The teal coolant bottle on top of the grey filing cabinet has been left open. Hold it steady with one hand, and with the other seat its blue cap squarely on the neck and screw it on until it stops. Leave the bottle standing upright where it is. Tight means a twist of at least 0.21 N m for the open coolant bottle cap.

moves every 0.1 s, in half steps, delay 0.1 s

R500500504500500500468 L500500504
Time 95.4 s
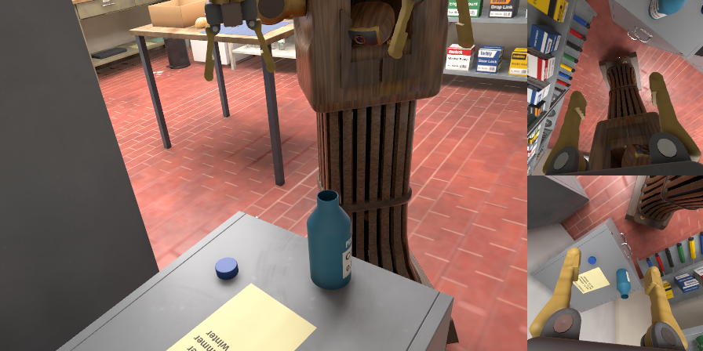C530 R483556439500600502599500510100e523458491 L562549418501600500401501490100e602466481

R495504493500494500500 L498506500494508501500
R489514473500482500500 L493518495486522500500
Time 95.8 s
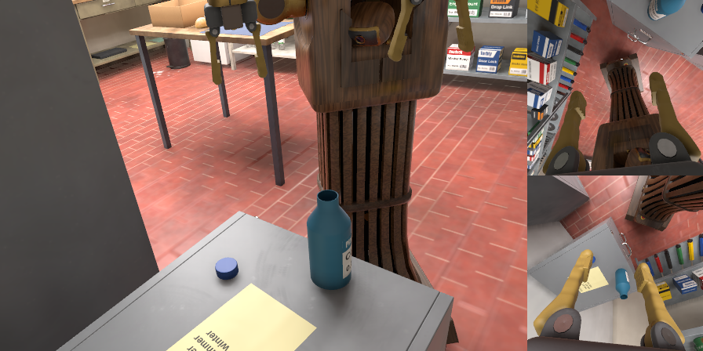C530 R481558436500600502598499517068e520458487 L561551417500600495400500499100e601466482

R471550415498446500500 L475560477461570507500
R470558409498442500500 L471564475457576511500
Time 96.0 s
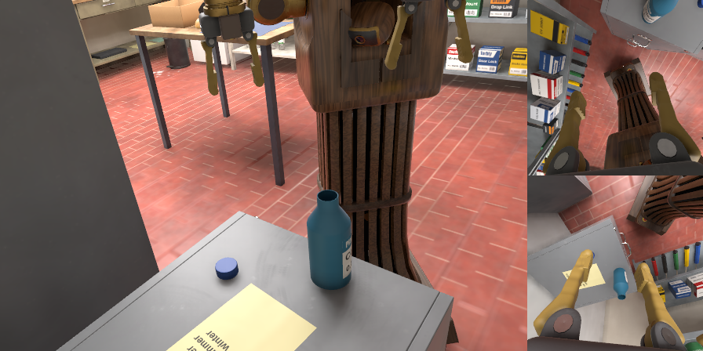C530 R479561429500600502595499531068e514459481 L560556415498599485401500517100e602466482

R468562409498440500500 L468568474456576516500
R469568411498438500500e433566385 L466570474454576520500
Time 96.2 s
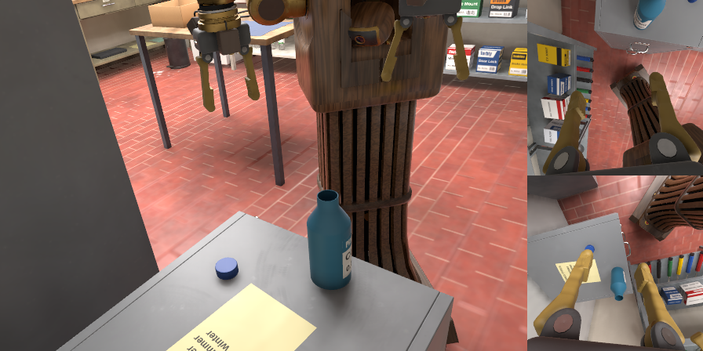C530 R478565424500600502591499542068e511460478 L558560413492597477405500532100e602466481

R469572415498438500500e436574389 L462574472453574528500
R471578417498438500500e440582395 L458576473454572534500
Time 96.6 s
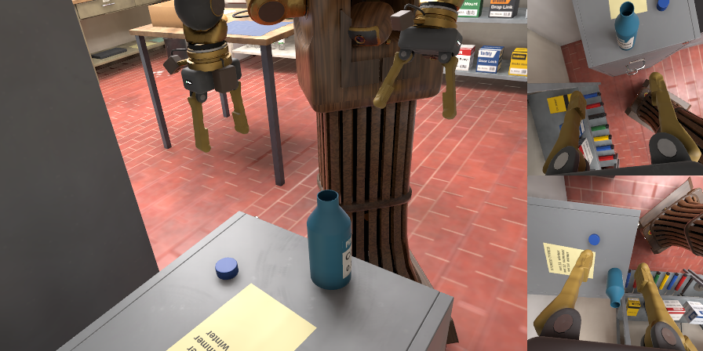C530 R473578408499600502569499572068e498471461 L551573408462585462429500570100e608472472

R476594435498440498500e446602410 L448590472458554554500
R479598442498440498500 L446592474461544557500
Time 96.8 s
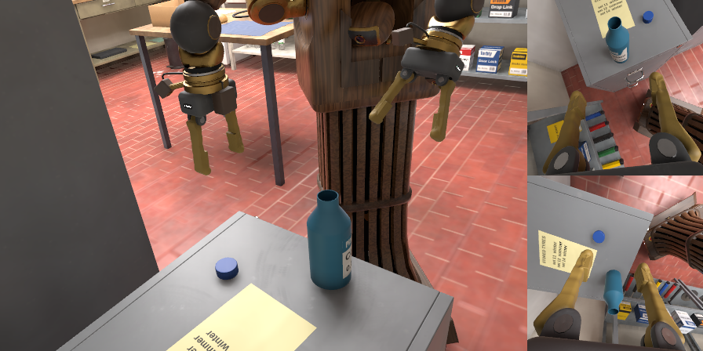C530 R471585402500600501556499583068e493476456 L547580405445574461442499581100e613481464

R482602450498438500500 L446590472463532559500e581706389
R485606458496438500500 L450588470465522561500e569722407
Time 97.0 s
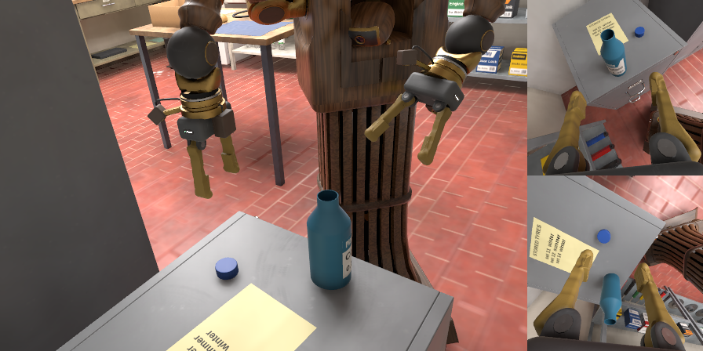C530 R469593398500600502542498591068e489483451 L543588402431561461451499587100e618493456

R488610467496438500500 L452586468467512561500e550728429
R489612477498440500500 L449586466469504560500e522734451
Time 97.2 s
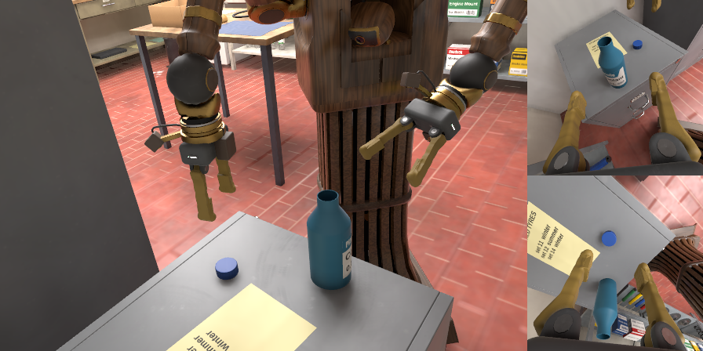C530 R468602394500600501526499597068e486490447 L539594399420545460455500589100e622508449

R492604487498446498500 L454576471472498554500
R495586495498454498500 L461562477477494545500
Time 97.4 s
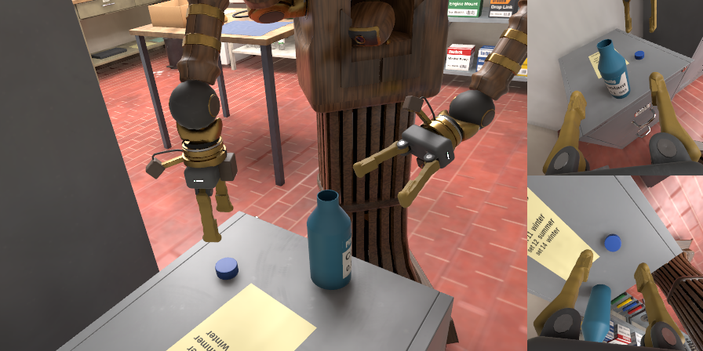C530 R468611393500600501510499599068e483497443 L535601396414529458456500590100e623525446

R498560498498468498500 L472542485484494532500
hold
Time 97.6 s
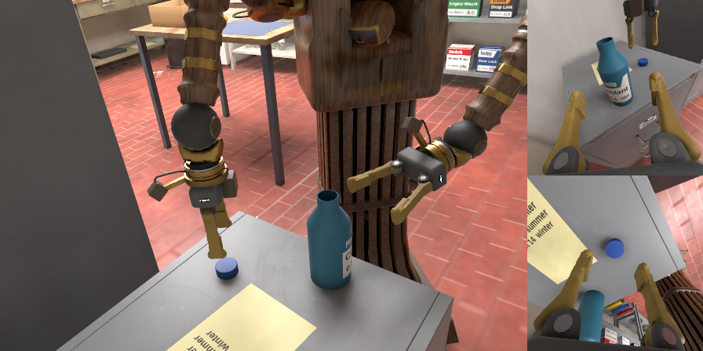C530 R467617392501600501499499600068e480501442 L532605395412518456455500589100e622535446

L494508499
hold
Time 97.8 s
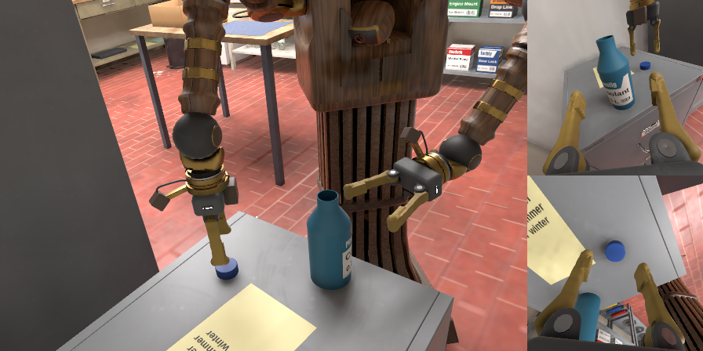C530 R467618392501600500496500600068e480503441 L531606394412514455454500589100e621539446

hold
hold
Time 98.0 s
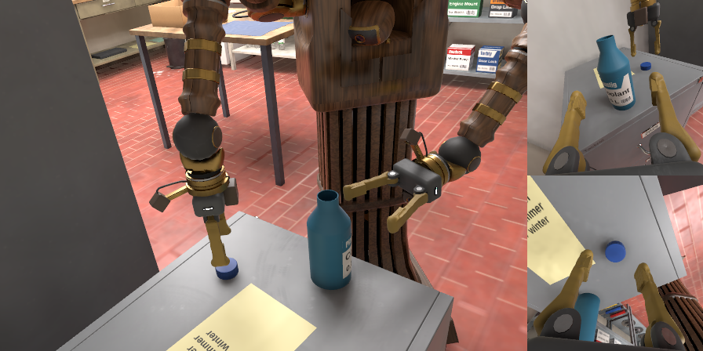C530 R467618392501600500496500600068e480503441 L531606394412514454454500589100e621539446

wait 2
R499496506 L501496506
R499496508 L501496508
hold
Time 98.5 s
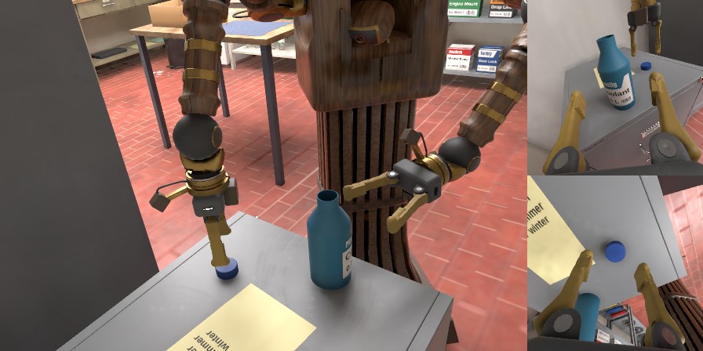C530 R467618392501600500496500600068e480502441 L531606394412514454454500589100e621539446

hold
hold
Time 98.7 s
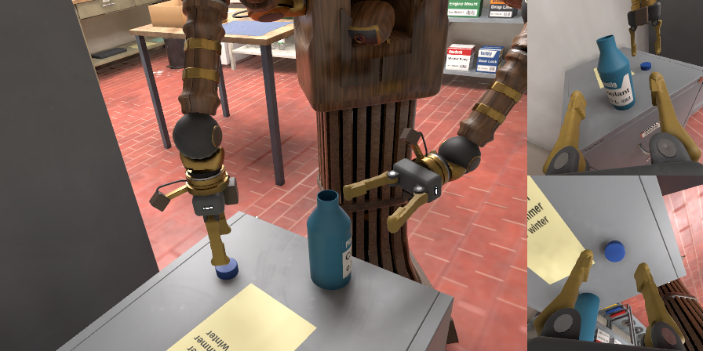C530 R467618392501600500496500600068e480502441 L531606394412514454454500589100e621539446

R500500504 L494498503
R500514504 L475500493
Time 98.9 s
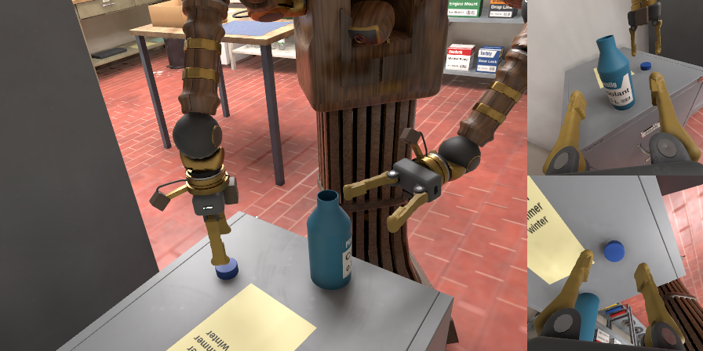C530 R467618393501600500496500600068e480502441 L531606394412514454454500589100e621539446

R500532504 L451506482
R500550504 L430510471
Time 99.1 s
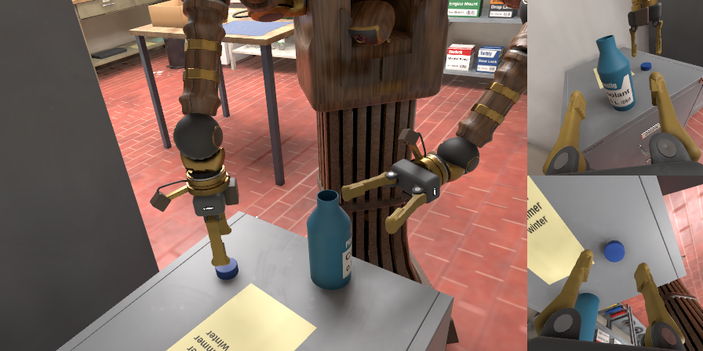C530 R467620393501600500496500600068e480504441 L529607393412514454454500589100e618540446

R500558504500500500497 L419512464
R500556504500500502497 L421510466
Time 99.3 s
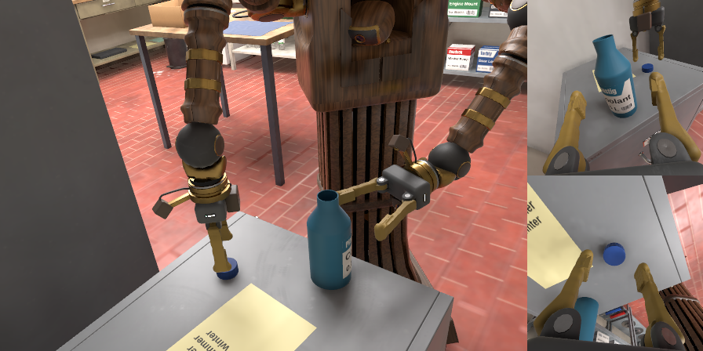C530 R468625393501600500496500600067e479507440 L522608389412514455454500589100e612543447

R500550504500500502493 L430508471500500500492
R500538504 L447504480
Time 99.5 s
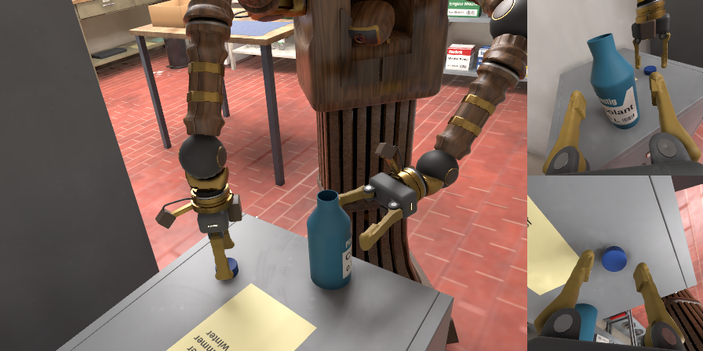C530 R467629393500600501496499600060e480511438 L516609386412513455454500589099e606547448

R500526504498500500492 L464502488500498500485
L479498497
